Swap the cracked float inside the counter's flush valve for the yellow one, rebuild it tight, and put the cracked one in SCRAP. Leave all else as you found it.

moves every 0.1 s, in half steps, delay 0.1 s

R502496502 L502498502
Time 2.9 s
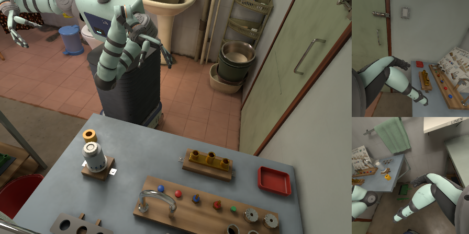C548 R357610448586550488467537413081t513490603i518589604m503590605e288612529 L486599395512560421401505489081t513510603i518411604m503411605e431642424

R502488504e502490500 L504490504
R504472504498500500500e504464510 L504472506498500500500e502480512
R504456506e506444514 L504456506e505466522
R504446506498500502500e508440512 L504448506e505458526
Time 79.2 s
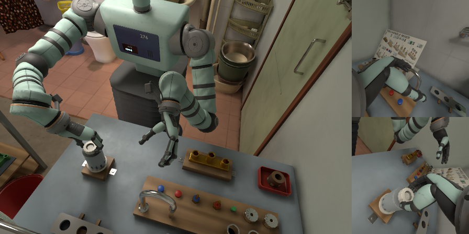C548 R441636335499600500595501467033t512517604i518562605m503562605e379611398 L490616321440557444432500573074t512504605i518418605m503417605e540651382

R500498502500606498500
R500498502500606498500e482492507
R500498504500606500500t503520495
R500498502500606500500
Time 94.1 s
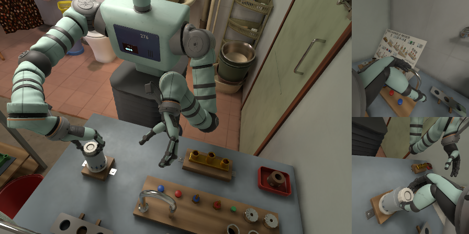C548 R441637335499600500600501499033t512516604i518562606m504561606e381606396 L490616321440557444432500573074t512504605i518418605m503417605e540651382

R498498504500604498500t503521495i499485496m500492497
R498498502500604498500t504521495e459494523
R498498504498602498500
R498498504498602498500
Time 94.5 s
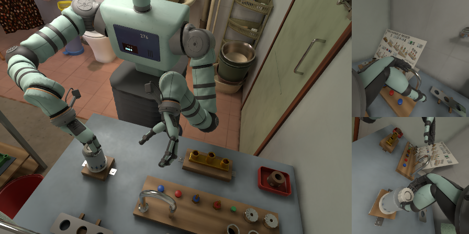C548 R441637335499600500570501429032t512516604i518562605m503561605e371605401 L490616321440557444432500573074t512504605i518418605m503417605e540651382

R498498504500602500500
R500498504500604500500
R500498504500606500500
R500496504498606500500
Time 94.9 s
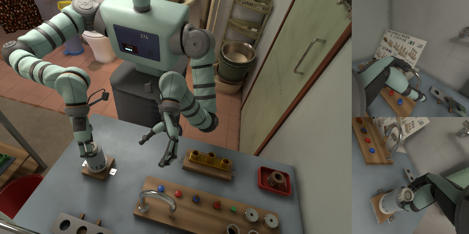C548 R441637335500600501499501400032t512517604i518562605m503561605e378598396 L490616321440557444432500573074t512504605i518418605m503417605e540651382

R500496502498594502500
R500496502500578502500
R498496504500556500500
R498496504498536500500t507520495
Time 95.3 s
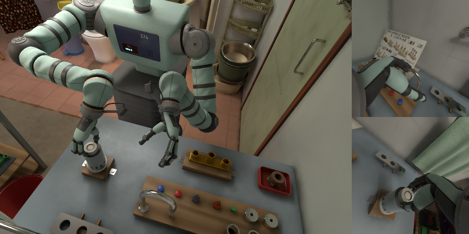C548 R441637335500600500438500421032t509517604i519561605m503561605e390590390 L491616321440557444432500573074t512504605i518418605m503417605e540651382

hold
R498496504500506502500t510519495i498486497m500492498
hold
Rt511519495i498487497
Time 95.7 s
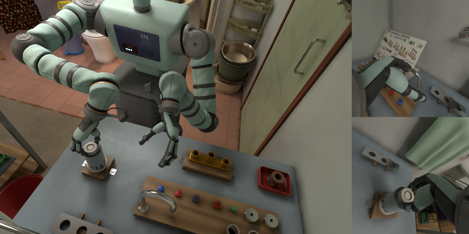C548 R441637335500600500430500429031t508517604i519561605m503561605e392588389 L490616321440557444432500573074t512504605i518418605m503417605e540651382

R500496502500506500500
R500496502500526498500t512518496m500493498
R500496502500546498500
R500496502500540500500
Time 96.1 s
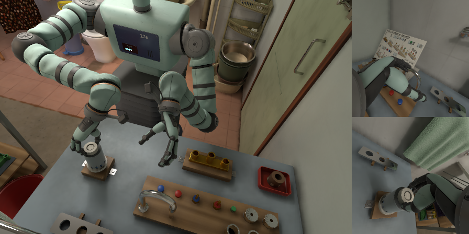C548 R441637335501600500421500438032t509516604i519561605m503560605e396585388 L490616321440557444432500573074t512504605i518418605m503417605e540651382

R502496502500522502500t513518496i498488497
R500496502500510500500t513517496m500495498
hold
R500496502500504500500m500495499
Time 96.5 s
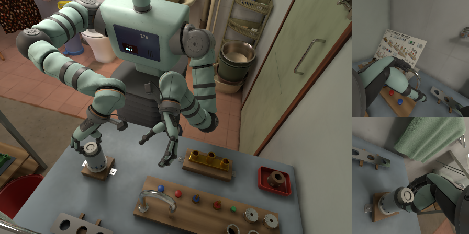C548 R441637335500600500414500450031t508516604i519561605m503560605e399583388 L490616321440557444432500573074t512504605i518418605m503417605e540651382

hold
hold
R500496502500498500500t510513498i498490498m500496499
R500496502500494500500t504504500i499497500m500499500e496516500
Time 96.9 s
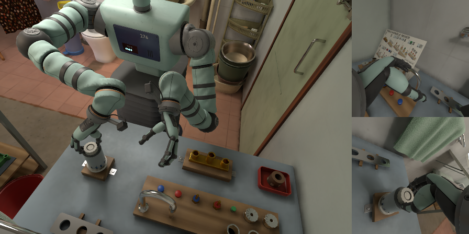C548 R441637335500600500414500450032t508516604i519561605m503560605e399583388 L490616321440557444432500573074t512504605i518418605m503417605e540651382

R500496502500492500500t500499500i500501500m500501500
R500494502500492500500
R502476502
R500454502498500498500
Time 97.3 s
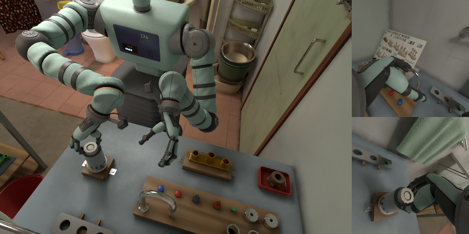C548 R441636335500600500417500444035t508515604i519563606m502561605e397584388 L490616321440557444432500573074t512504605i518418605m503417605e540651382

R492432502492500496500t500497500i500503500m500503500
R484420499486500492500t502498500
R474432497480502487500t503493500i499508500m501509500
R466454495475504483500t504499501i499502500m501503500e445504516
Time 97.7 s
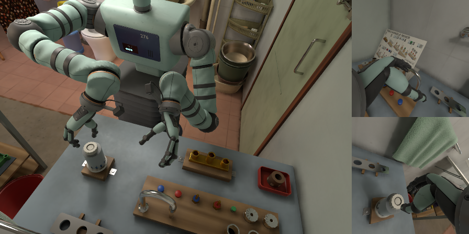C548 R439622334505600492417500444040t509513604i519566606m502564605e391575390 L491616321440557444432500573074t512504605i518418605m503417605e540651382

R464470493471504483500t503494501i499506500m501506500
R464480493471502483500t502498500i499502500m500502500
R466482493471502481500t501493500i500507500m500507500
R468484495471502481500t501497500i500503500m500503500
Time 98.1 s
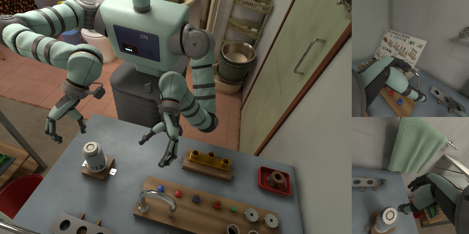C548 R432616331518594471416499446050t512508605i518571606m503570605e378580395 L490616321440557444432500573074t512504605i518418605m503417605e540651382

R466486495471504483500t500493500i500507500m500508500
R466488493471504483500t500497500i500503500m500504500
R468488493471502481500t500492500i500507500m500508500
R468488493471502481500t500496500i500503500m500504500
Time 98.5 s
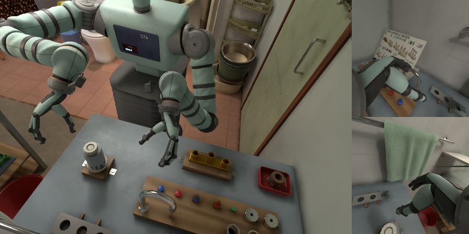C548 R425613329529582450414499449063t512502605i518578606m503577606e367586401 L490616321440557444432500573074t512504605i518418605m503417605e540651382

R470488493473502483500t500495500i500504500m500505500
R472490493474502485500e473546527
R478492495478502487500e481548521
R486494500486502492500e490534514
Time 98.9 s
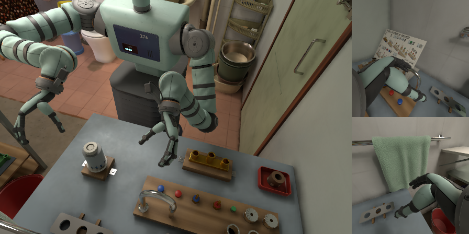C548 R418610326538565435413500450074t512496605i518583606m503583606e361594407 L490616321440557444432500573074t512504605i518418605m503417605e540651382

R494496500e496520506
R498496500498500500500
hold
hold
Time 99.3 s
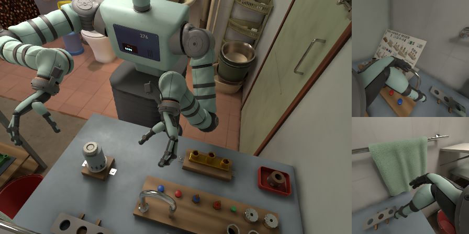C548 R417610325539562432413500450075t512496605i518583606m503583606e360597408 L490616321440557444432500573074t512504605i518418605m503417605e540651382

R502496504
hold
hold
hold
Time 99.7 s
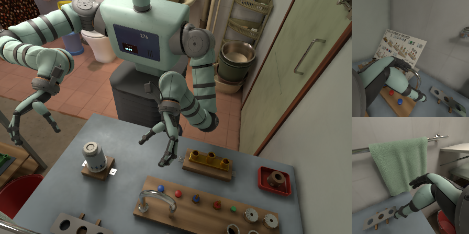C548 R417610326539562432413500450075t512496605i518583606m503583606e360597408 L490616321440557444432500573074t512504605i518418605m503417605e540651382

hold
hold
hold
hold
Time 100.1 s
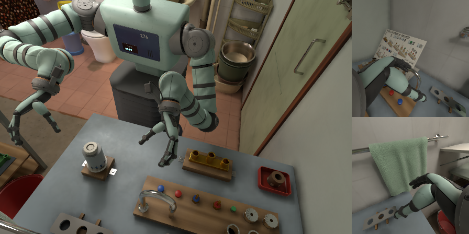C548 R417610326539562432413500450075t512496605i518583606m503583606e360597408 L490616321440557444432500573074t512504605i518418605m503417605e540651382

done
